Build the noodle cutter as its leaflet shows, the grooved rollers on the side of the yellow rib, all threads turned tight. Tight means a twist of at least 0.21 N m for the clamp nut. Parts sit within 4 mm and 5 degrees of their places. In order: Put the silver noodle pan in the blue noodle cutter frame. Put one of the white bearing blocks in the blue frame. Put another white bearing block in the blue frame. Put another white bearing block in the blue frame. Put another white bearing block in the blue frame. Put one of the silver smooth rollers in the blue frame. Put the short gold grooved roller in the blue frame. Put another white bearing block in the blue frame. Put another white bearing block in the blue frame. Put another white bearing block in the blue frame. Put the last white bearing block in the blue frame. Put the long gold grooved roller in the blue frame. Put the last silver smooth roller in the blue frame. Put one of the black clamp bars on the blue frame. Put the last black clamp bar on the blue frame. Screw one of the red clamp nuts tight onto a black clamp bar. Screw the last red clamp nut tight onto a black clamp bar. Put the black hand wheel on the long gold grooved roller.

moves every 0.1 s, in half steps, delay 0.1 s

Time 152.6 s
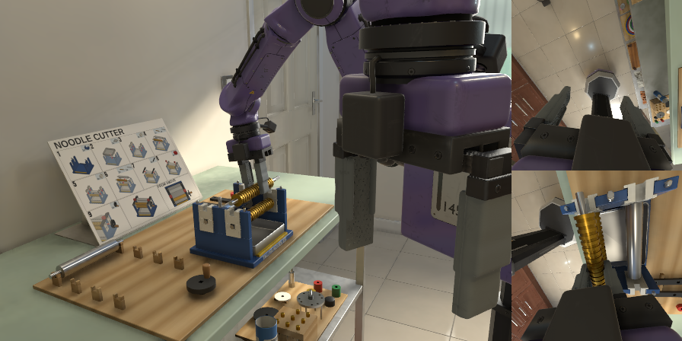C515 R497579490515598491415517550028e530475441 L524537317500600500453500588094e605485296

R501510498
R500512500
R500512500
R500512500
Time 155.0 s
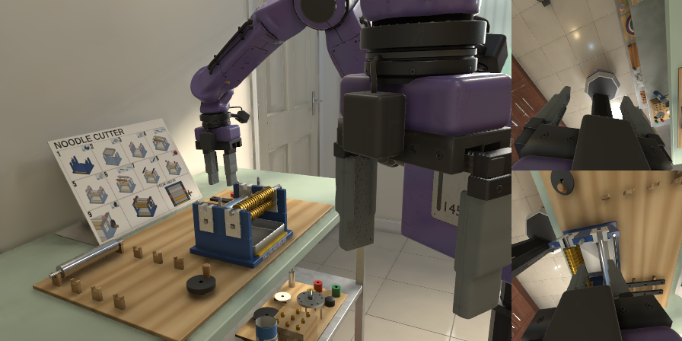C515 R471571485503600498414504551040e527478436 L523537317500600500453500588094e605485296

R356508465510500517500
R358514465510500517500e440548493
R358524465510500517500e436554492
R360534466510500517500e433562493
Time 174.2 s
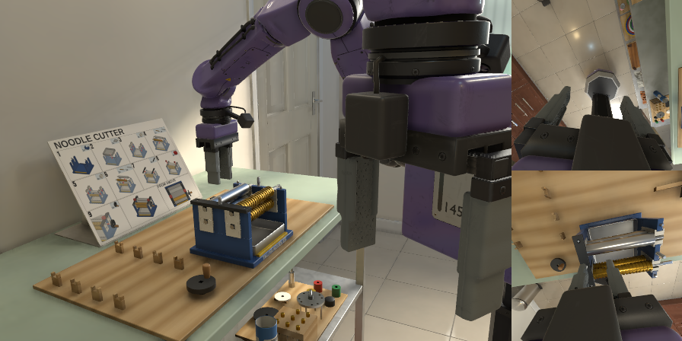C515 R476567487500600499551501586036e527481429 L524537317500600500453500588094e605486296

R500502646e448504600
R500504646e452512603
R502512644e454518608
R500520644e458526611
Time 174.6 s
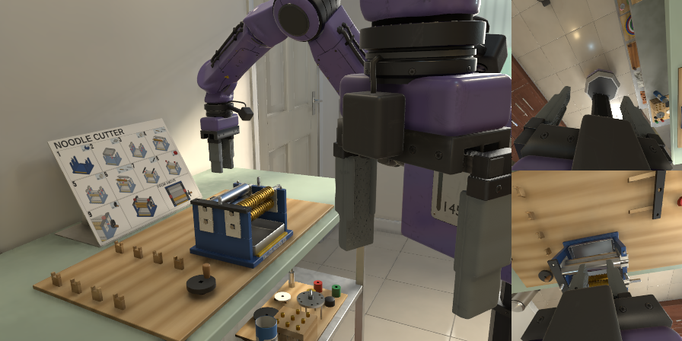C515 R476567507500600499551501586036e521481441 L524537317500600500453500588094e605485296

R500532644e460534611
R499542641
R498554637
R499562633
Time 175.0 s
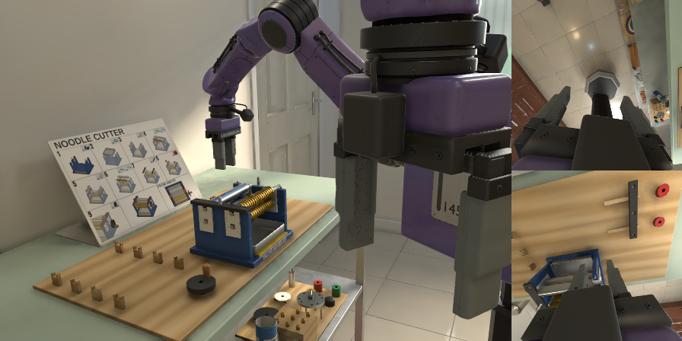C515 R476573532500600499551501586036e513487464 L524537317500600500453500588094e605485296

R500568629
R501570627
R499574618
R498574608
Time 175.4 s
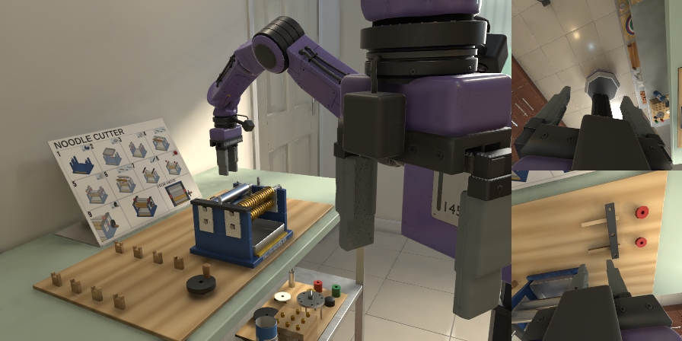C515 R476584551500600499551501586036e511499482 L524537317500600500453500588094e605485296

R499570577
R499562548
R498542522
R500522508
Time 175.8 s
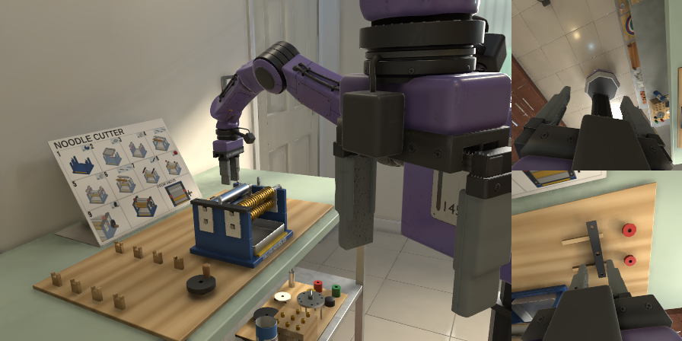C515 R476593561500600499551501586036e511507491 L524537317500600500453500588094e605485296

R499508502
hold
hold
hold
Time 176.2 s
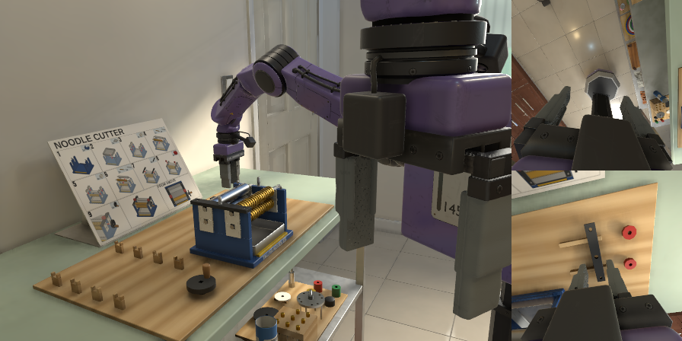C515 R476595562500600500551501586036e511509492 L524537317500600500453500588094e605485296

R501520498e491512495
R501540498502500501500e488520499
R501558498
R501564498
R500560500
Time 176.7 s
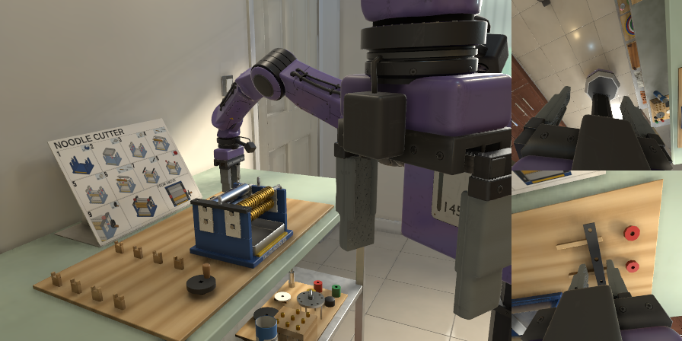C515 R476601562500600500551500586036e509512492 L524537317500600500453500588094e605486296

R500552500
R500534500
hold
hold
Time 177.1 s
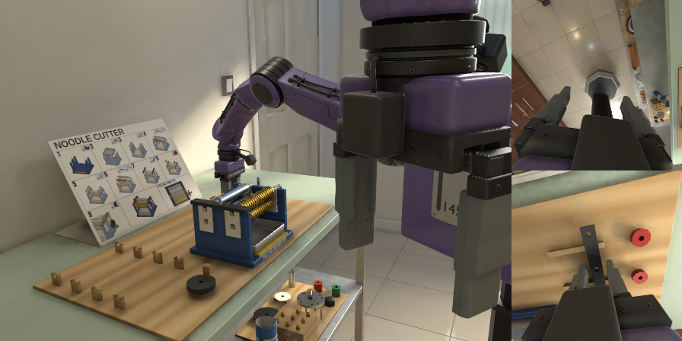C515 R476609562500600500551500586036e509516494 L524537317500600500453500588094e605486296

hold
hold
R500500500500500500464
hold
hold
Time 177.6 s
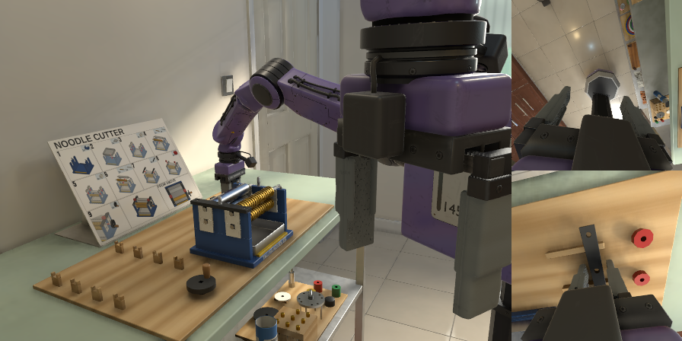C515 R476609561499600500551500586021e509516494 L524537317500600500453500588094e605486296

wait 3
R500496500
R501478498
R504454493
R510426478
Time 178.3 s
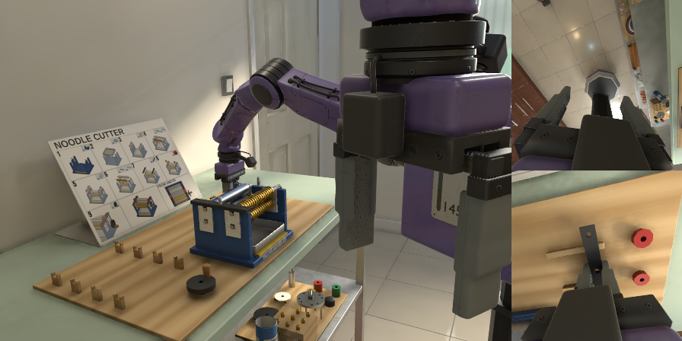C515 R476608561499600500551500586021e509514493 L524537317500600500453500588094e605486296

R518404459
R525390443
R531386430499500498500e513408418
R535386423e519410412
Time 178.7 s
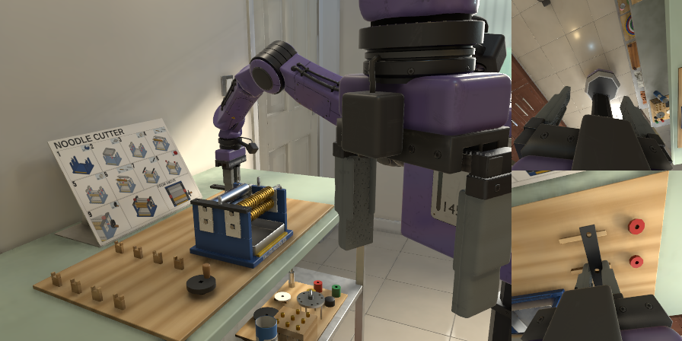C515 R478594555499600501551500586021e510501484 L524537317500600500453500588094e605485296

R536388419e525416407
R540396412e533420401
R545408403
R550428390
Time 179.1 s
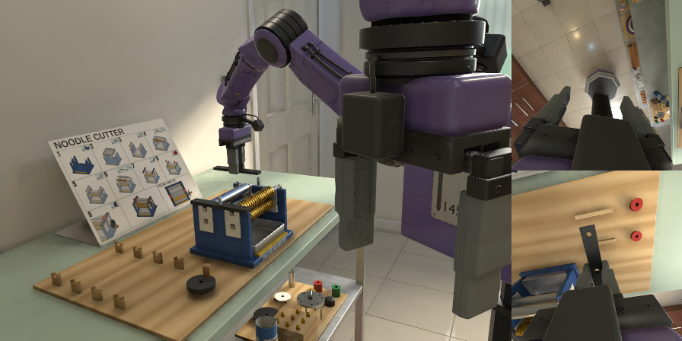C515 R484577543499600501551500586021e515488468 L524537317500600500453500588094e605485296

R553450380
R555470372e544456382
R555488372
R551504388
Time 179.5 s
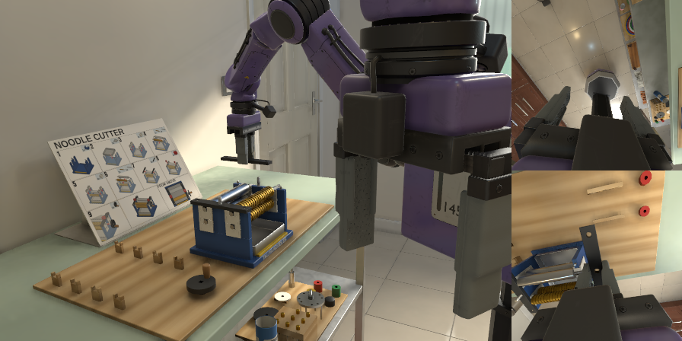C515 R491568524499600501551500586021e522480450 L524537317500600500453500588094e605485297

R541516410
R527524443
R515528471
R506524487
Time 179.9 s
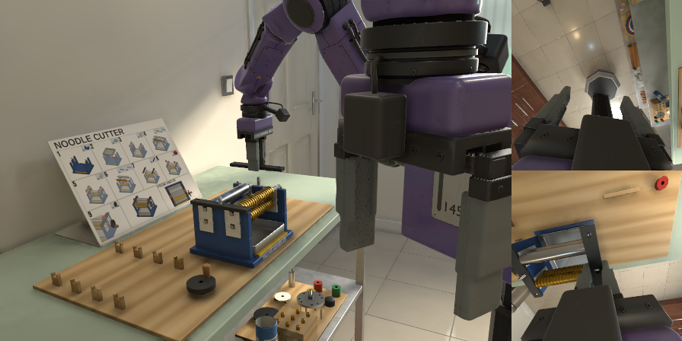C515 R497571511500600500551500586021e526478441 L524537317500600500453500588094e605485296

R501516496
hold
hold
hold
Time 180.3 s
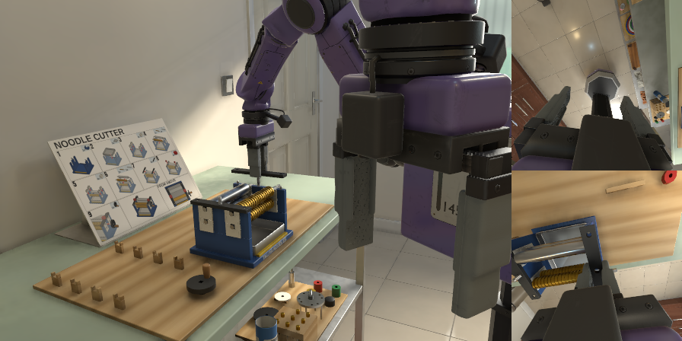C515 R498573510500600500551500586021e525478441 L524537317500600500453500588094e605485296

hold
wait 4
R501500498
R501502498
R501508498
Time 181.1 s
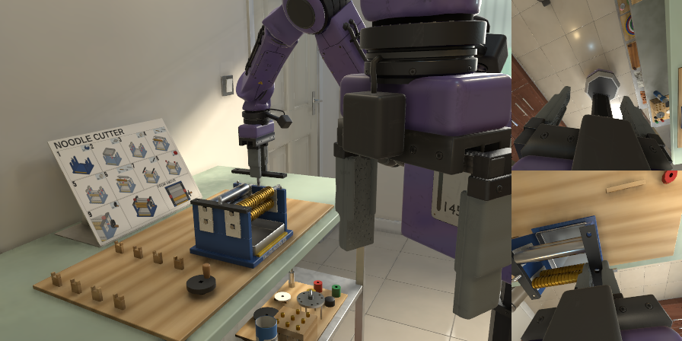C515 R498573510500600500551500586021e525478441 L524537317500600500453500588094e605485296

R501510498
R501514498
R500514500
R500514500
